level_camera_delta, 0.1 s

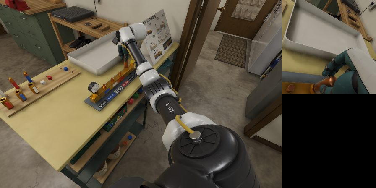R -79 457 724, -3 100 4, -55 -5 84, 19, tips 15 29 125, 24 60 126, 7 66 126, -10 40 66, -21 39 59. Base. Head -50 44. Camera 605, 4 73 69, 100 -5 0

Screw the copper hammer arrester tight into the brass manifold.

R503501502501489500493t500505500i500494500m500501499r500500500l500500500 B500500500 E501500
